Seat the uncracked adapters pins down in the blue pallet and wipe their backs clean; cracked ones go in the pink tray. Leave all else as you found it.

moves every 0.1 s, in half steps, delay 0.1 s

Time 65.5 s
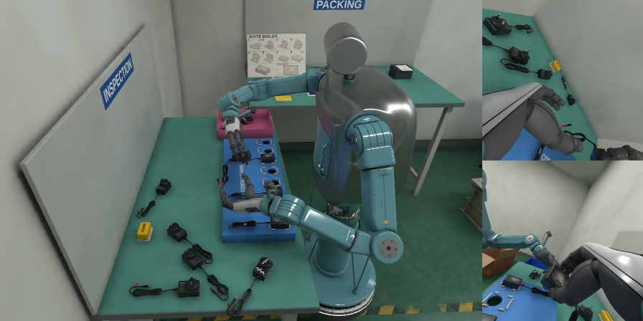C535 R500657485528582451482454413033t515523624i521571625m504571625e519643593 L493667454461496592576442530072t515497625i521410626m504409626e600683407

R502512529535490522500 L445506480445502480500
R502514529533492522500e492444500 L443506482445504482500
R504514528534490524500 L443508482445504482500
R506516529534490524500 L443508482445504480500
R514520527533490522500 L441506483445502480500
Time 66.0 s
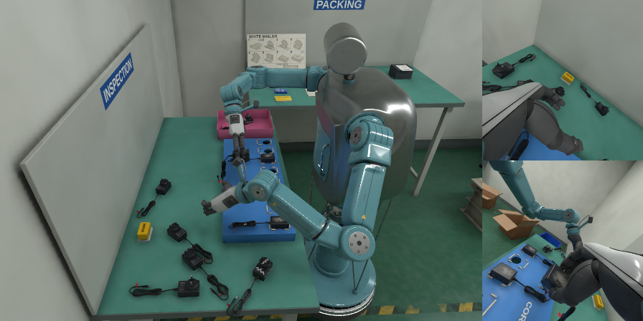C535 R500661494511598481498481402033t515523624i521571625m504571625e516628594 L478672448468548582567451555072t515497625i521410626m504409626e574670397

R534530524528492517500 L442506487445504482500
R553540519520494513500 L442506487445504482500
R566544513510498508500 L443508489445504482500
R571544508e503502512 L441510489445504482500
R569546504 L441512489445504482500
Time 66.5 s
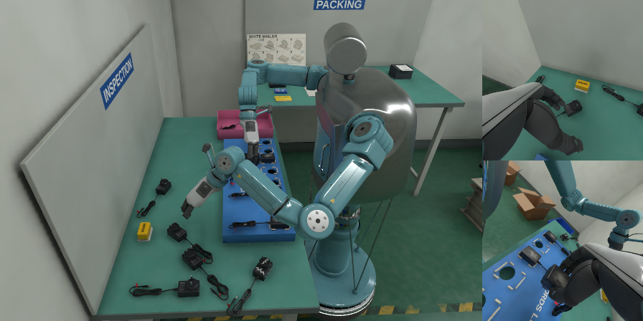C535 R514672500499600500504500400033t515523624i521571625m504571625e516623595 L461676442484589544562474574072t515497625i521410626m504409626e544656408

R567548502 L441516489445502482500
R561550502 L443532491447502481500
R551548503 L450548491452504484500
R538542502 L467558494468504490500
R527532501 L485558498484502496500
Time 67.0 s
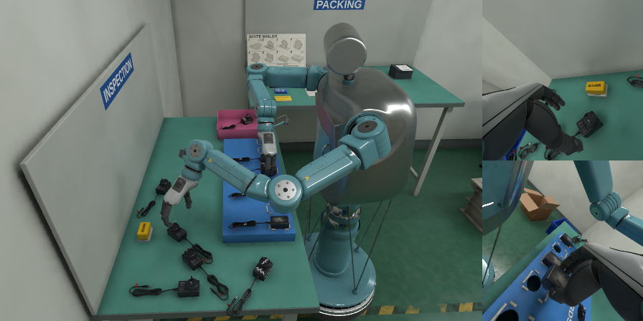C535 R528685501499600500504500400033t515523624i521571625m504571625e517629596 L449686438500600502562498579072t515497625i521410626m504409626e530649424

R514516498 L496538501
R506504498 L499514502
hold
hold
hold
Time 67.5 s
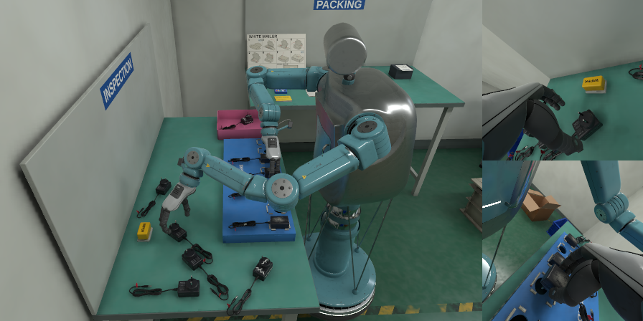C535 R530687500499600500504500400033t515523624i521571625m504571625e517631595 L448691438501600500562500578072t515497625i521410626m504409626e530651426

hold
R499508502 L500520500t500496500i500504500m500505500
R499514504502498499500 L500540500t500491500
R499518502 L500550500i500504500
R500518500 L500548500t500497500i500504500m500505500
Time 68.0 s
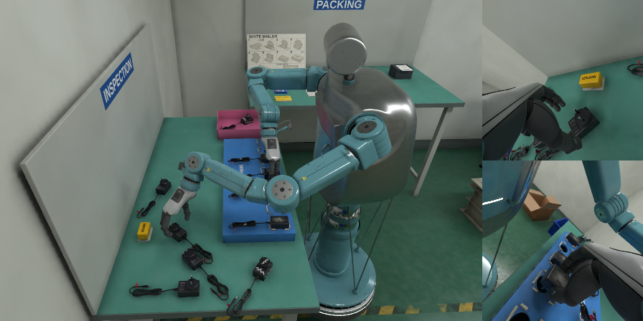C535 R530690501500600501505501400033t515523624i521571625m504571625e517632595 L448697438501600500562500578062t515491625i521414626m504414626e530654427

R500516500 L502542499t500497500i500504500
R500514500 L500532500i500502500m500501500
L500520500t500488499i500507500m500503499
Lt500500499i500501500m500502500
Lt500490499i500508499m500506499
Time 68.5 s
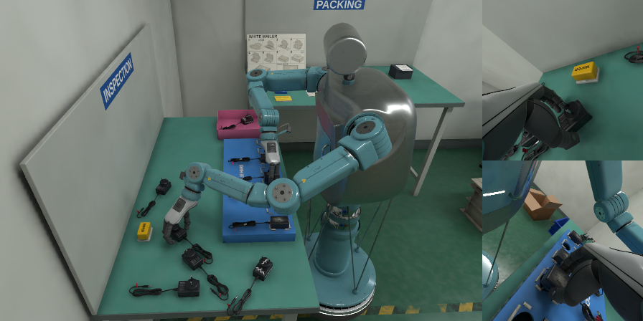C535 R530692501500600501505501400033t515523624i521571625m504571625e517634595 L448705438501600500562500578049t515483624i521420626m504418625e531657428

Lt500505500i500498500m499500500
Lm500499500
R500500500 Lt500499500i500503500m500503500
R500504500 Lt500490500i500511500m500510500
R502506499 Lt500488500i500512500m500512500
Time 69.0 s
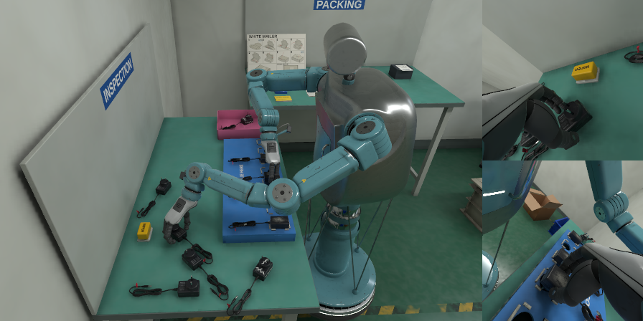C535 R530693501500600501505501400033t515523624i521571625m504571625e517634595 L448705438500600500562500578044t515483624i521424625m504423625e531657428

R502508499 Lt500489500i500511500m500512500
R500510500 Lt500498499i500500499m500498499
R500512500t501527492m501490497 Lt501487496i500506497m500500498
R500510500 Lt502475493i500512496m500503497
R500508500 Lt502475493i499516496m500507498
